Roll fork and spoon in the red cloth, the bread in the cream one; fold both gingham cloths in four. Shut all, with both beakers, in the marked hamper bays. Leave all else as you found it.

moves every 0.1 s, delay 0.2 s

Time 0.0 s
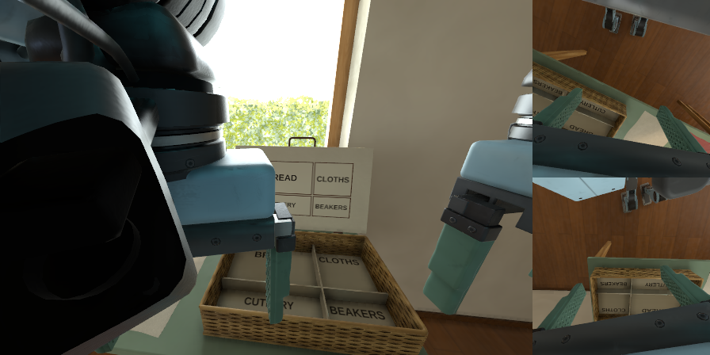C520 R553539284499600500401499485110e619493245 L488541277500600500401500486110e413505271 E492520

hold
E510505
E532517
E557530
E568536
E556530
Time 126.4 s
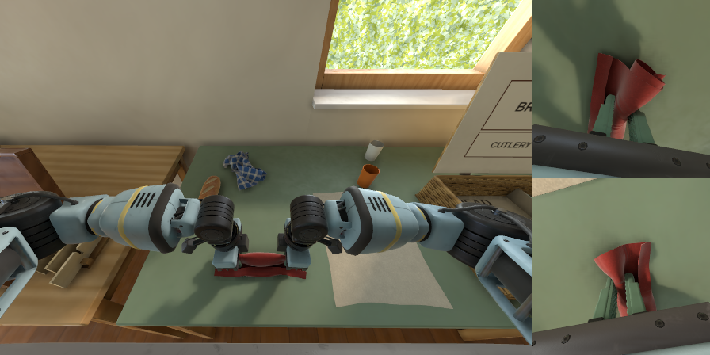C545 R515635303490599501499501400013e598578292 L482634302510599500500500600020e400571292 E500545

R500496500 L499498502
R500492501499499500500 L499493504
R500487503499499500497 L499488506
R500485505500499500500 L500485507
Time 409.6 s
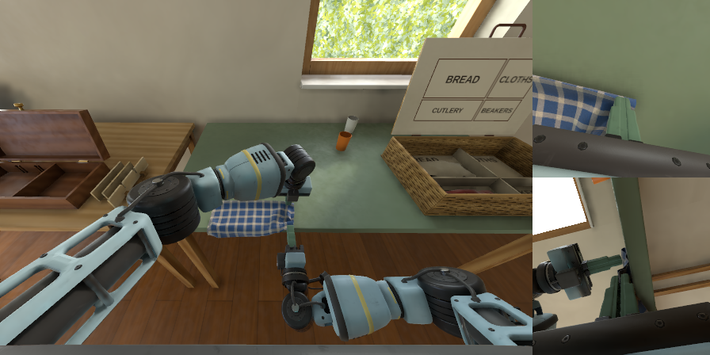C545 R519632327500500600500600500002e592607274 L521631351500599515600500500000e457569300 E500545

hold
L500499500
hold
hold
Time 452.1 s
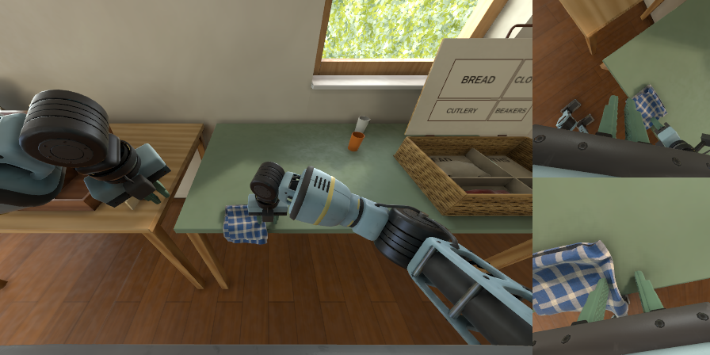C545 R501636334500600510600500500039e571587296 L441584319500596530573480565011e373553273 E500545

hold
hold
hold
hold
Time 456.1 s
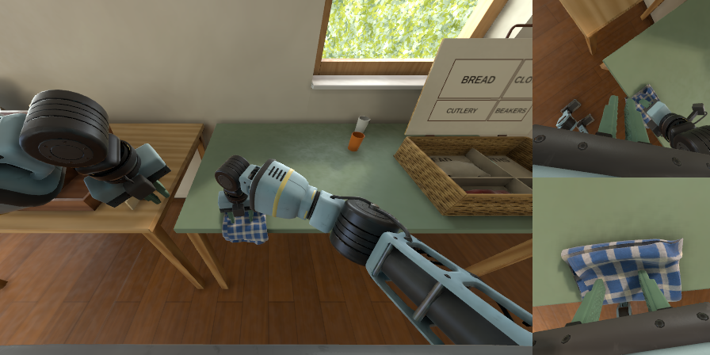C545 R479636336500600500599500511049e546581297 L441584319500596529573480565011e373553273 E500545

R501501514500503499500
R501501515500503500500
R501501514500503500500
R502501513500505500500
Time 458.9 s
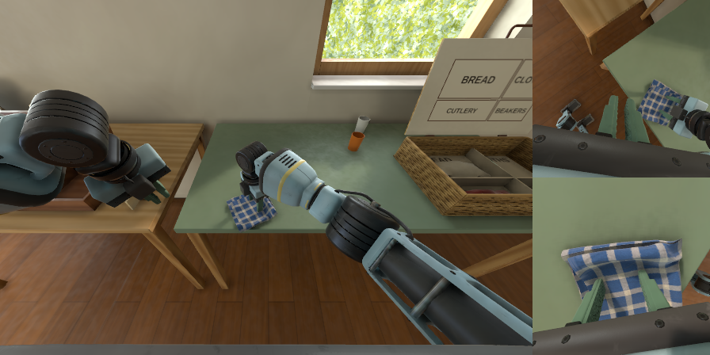C545 R490636352500600500550500413049e545580297 L441584319500596530573480565011e373553273 E500545

R505501495499514500500
R504501495500514499500
R504501495500514499500
R504501495500514500500
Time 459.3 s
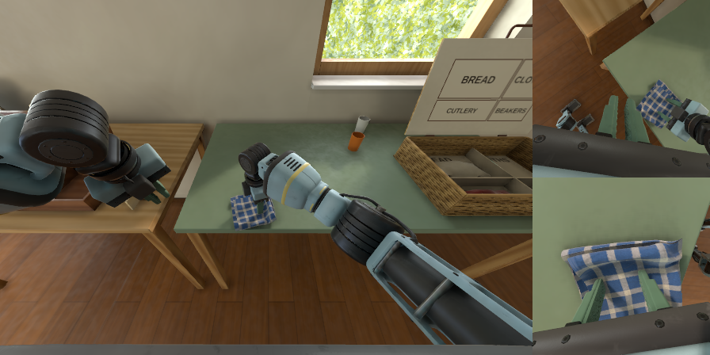C545 R492636350500600500532500405049e548583297 L441584319500596530573480565011e373553273 E500545

R504501495500512500500
R503501496499510500500
R502501498499506500500
hold
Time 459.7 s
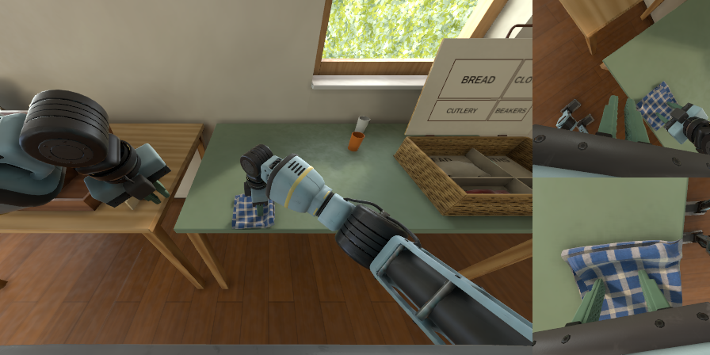C545 R494636348500600501511501401049e551585296 L441584319500596529573480565011e373553273 E500545

hold
R501501499
R501501497
R500501495
R500501492
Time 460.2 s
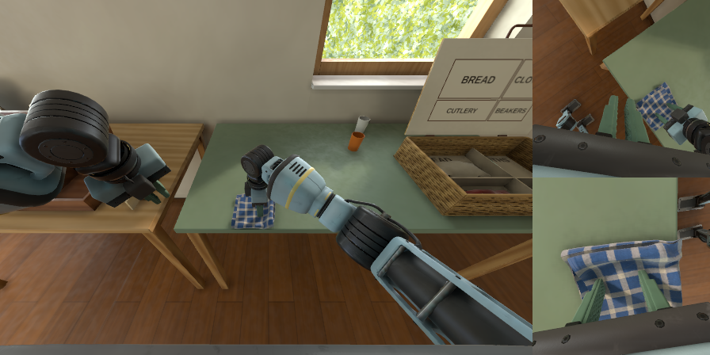C545 R494636348500600500505500400049e552586296 L441584319500596530573480565011e373553273 E500545

R500501490
R500501490
R501501491
R501501490
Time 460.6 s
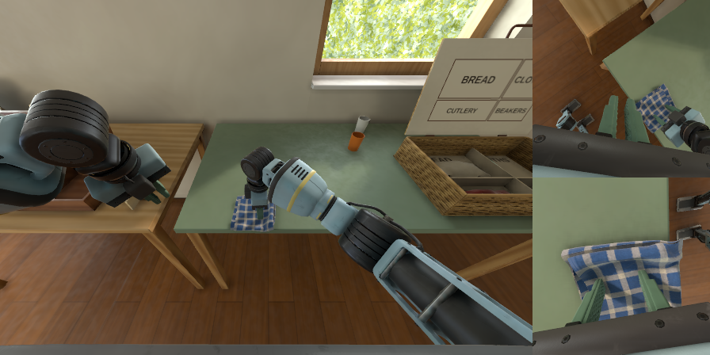C545 R494636345500600500505500400049e553588295 L441584319500596529573480565011e373553273 E500545

R500501491
R500501492
R500501495
R500501497
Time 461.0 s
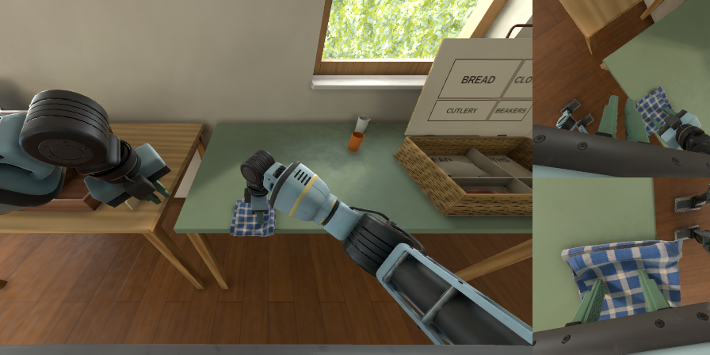C545 R495636341500600500505500400049e556590294 L441584319500596529573480565011e373553273 E500545

hold
hold
R500492500
R500483499500500500510
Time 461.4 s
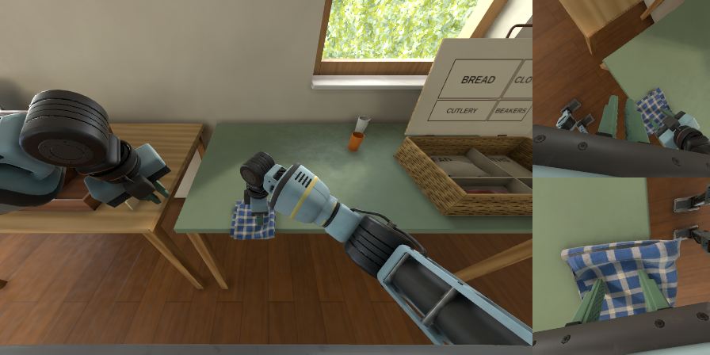C545 R495636340500600500505500400049e556591293 L441584319500596529573480565011e373553273 E500545

R499478497504500500500
R499479493509500500500
R499483490513501500500
R498488487515502500500
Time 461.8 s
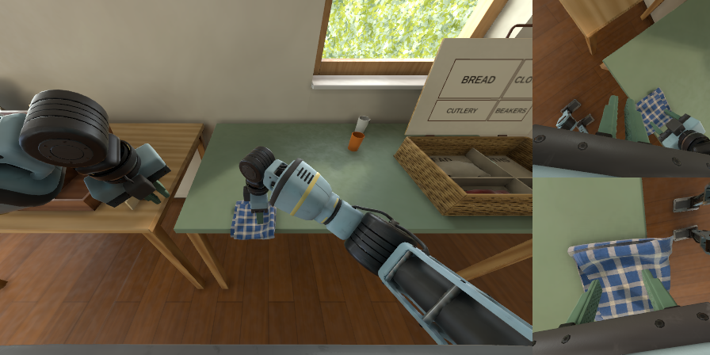C545 R494630339500600502505502400059e557590294 L441584319500596529573480565011e373553273 E500545

R498490486517503500500
R498490486517502500500
R498494486517501500500
R497499486517501500500
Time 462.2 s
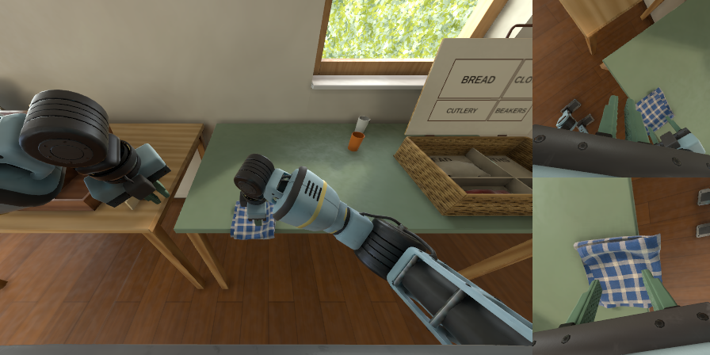C545 R494624334500597524502524403059e563593293 L441584319500596529573480565011e373553273 E500545

R497503484517500500500
R498503484517500500500
R498503485517500500500
R498503484517500500500
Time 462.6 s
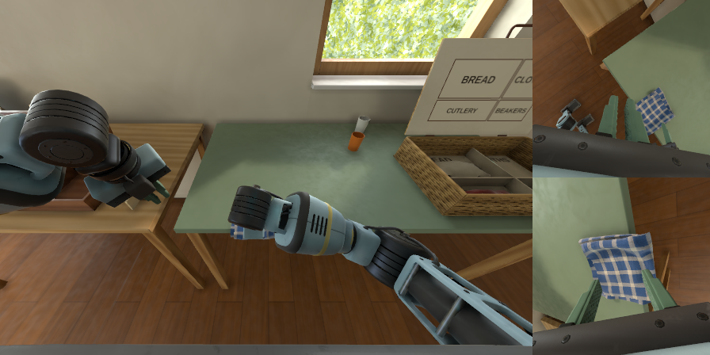C545 R493623327500588548501548412059e566597290 L441584319500596529573480565011e373553273 E500545

R498503484517500500500
R498502484517500500500
R497502484517500500500
R497503484517500500500
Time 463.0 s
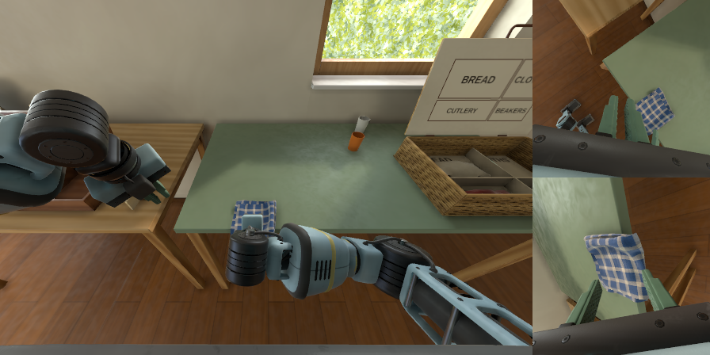C545 R492624321500572569501569428059e568601287 L441584319500596529573480565011e373553273 E500545

R498506488517500500500e497503497
R500510493517500500500e498503498
R500512497517500500500e498506496
R500514497516500500500e498512489
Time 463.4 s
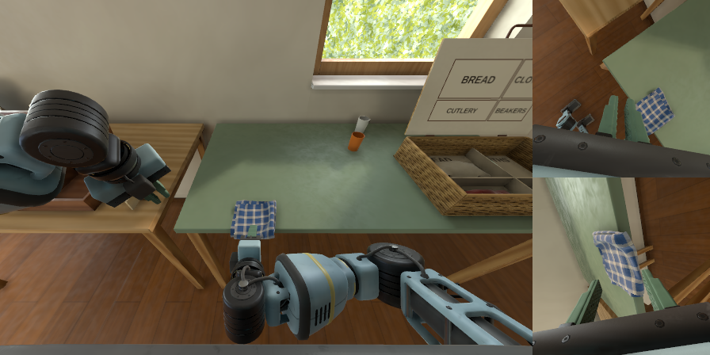C545 R491625314499552585500585448059e567603285 L441584319500596530573480565011e373553273 E500545

R500513497517500500500e499516484
R501514496517500500500e499518481
R500514497517500500500e499518481
R500514499517500500500e499517481
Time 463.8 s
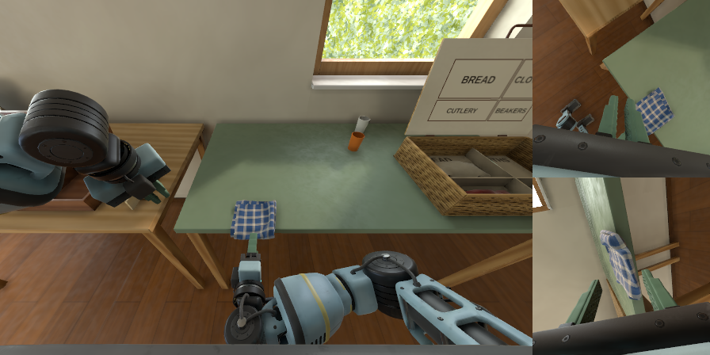C545 R491631313499529596500596471059e566608281 L441584319500596530573480565011e373553273 E500545

R500512501514499500500e499515482
R500509502510499499500e500511484
R500505502506500500500e500506490
R500503501502500500500
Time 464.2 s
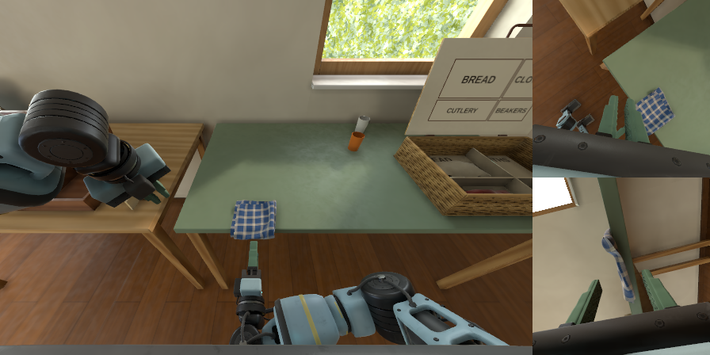C545 R491636312499505600500600495059e565615273 L441584319500596529573480565011e373553273 E500545

hold
hold
R496499510e498502498
R493498520e496503497
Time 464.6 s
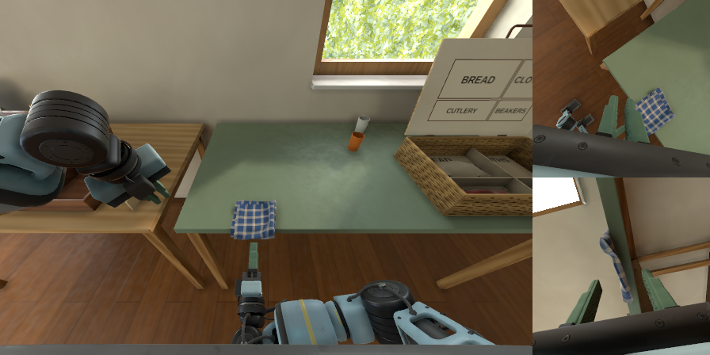C545 R491638313499500600500600500059e565617270 L441584319500596529573480565011e373553273 E500545

R494498525
R498499524499500501492
R500498521
R500498515500500500487
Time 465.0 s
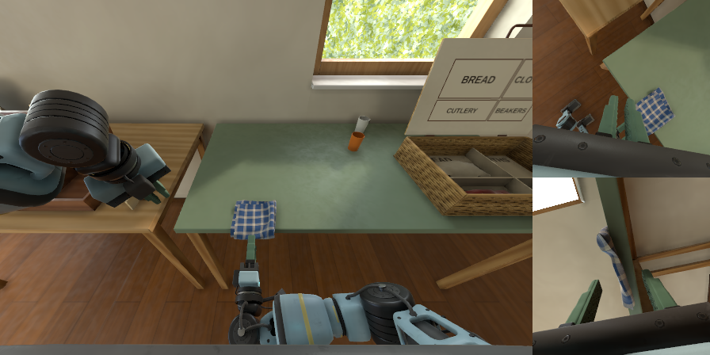C545 R489637320499500600501600500059e564617270 L441584319500596529573480565011e373553273 E500545

R500496508
R500495503500500500488
R500496501
R500497500500500500488
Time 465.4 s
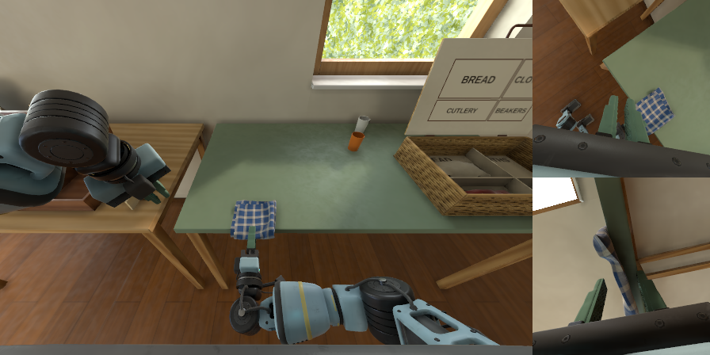C545 R489636326499500600500600500044e564615272 L441584319500596529573480565011e373553273 E500545

R500499500
R500501500500500500480
R500502500
R500502499
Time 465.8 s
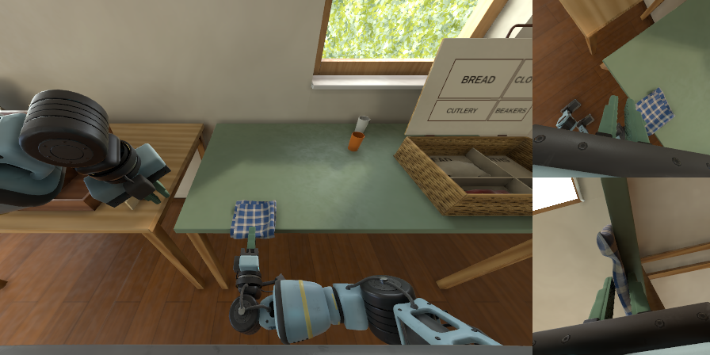C545 R489635327499501600500600499020e564615272 L441584319500596529573480565011e373553273 E500545

hold
R500501500
hold
hold
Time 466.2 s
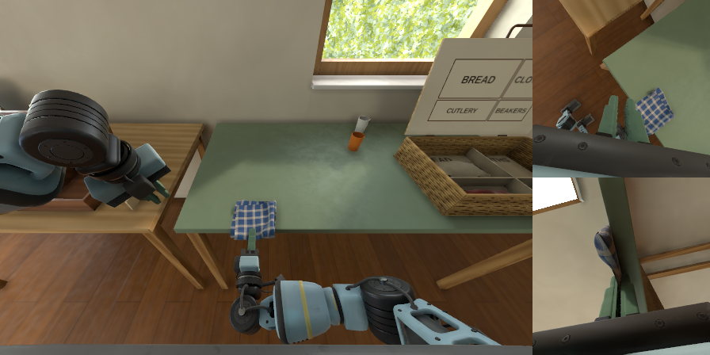C545 R489636326499500600500600500002e564615272 L441584319500596529573480565011e373553273 E500545

hold
R500495501496500500500
R499490502492500500500
R499485503489500500500
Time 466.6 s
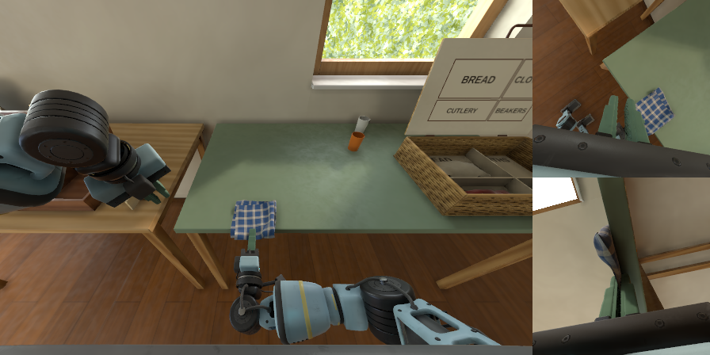C545 R489636327499501600500600499002e564615272 L441584319500596529573480565011e373553273 E500545

R500482503486500500500
R500480505485500500500e504491511
R500480507485500500500e501489512
R500481509484500500500
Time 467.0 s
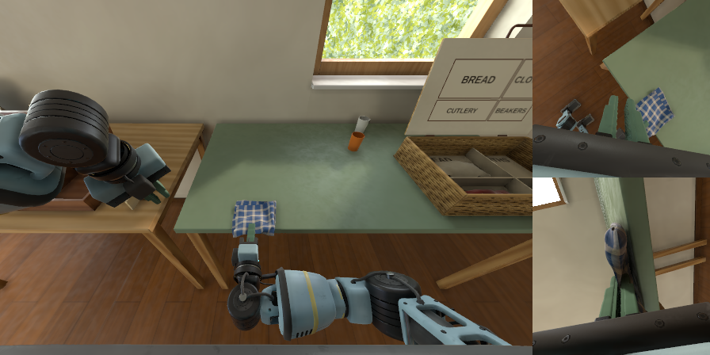C545 R489629328499519598500598481002e566614274 L441584319500596530573480565011e373553273 E500545

R500481510484500500500
R499482510485500500500
R500481510485500500500
R500481511484500500500
